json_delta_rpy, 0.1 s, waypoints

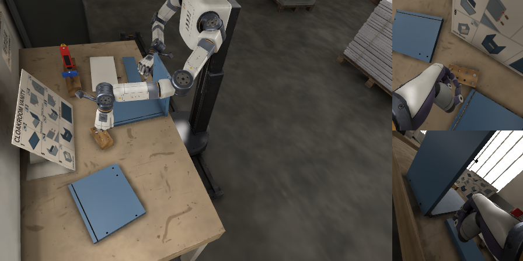R 367 41 914, 33 34 -88, 61 64 47, 0, tips 21 44 80, 18 48 125, 6 44 75, -10 41 66, -23 39 60. L 653 388 967, -13 -58 -80, -36 -72 59, 0, tips 17 -36 107, 19 -53 107, 7 -44 65, -10 -42 58, -21 -41 53. Base. Camera 654 1202 1888, -35 -55 -76, -92 36 16

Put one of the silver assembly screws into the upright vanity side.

{"right": {"position": {"x": -0.1, "y": 0.1, "z": 1.1}, "rotation": {"roll": 0.1, "pitch": 0.0, "yaw": -0.6}, "thumb": {"thumb_x": 0.7, "thumb_y": 0.5, "thumb_z": 0.3}, "index": {"index_x": 0.0, "index_y": 0.6, "index_z": 0.4}, "middle": {"middle_x": -0.1, "middle_y": -0.6, "middle_z": 0.1}, "ring": {"ring_x": 0.0, "ring_y": -0.5, "ring_z": 0.6}, "little": {"little_x": 0.1, "little_y": 0.0, "little_z": -0.1}}, "left": {"position": {"x": 14.2, "y": -7.7, "z": -16.0}, "rotation": {"roll": -0.8, "pitch": 2.8, "yaw": -1.1}, "thumb": {"thumb_x": 0.1, "thumb_y": -4.9, "thumb_z": -3.1}, "index": {"index_x": 0.0, "index_y": 2.7, "index_z": -1.4}, "middle": {"middle_x": 0.0, "middle_y": -0.4, "middle_z": -0.7}, "ring": {"ring_x": -0.1, "ring_y": 0.0, "ring_z": -0.1}, "little": {"little_x": 0.4, "little_y": 0.0, "little_z": 0.2}}, "base": {"forward": -0.1, "left": 0.2, "turn_left": 0.0}}
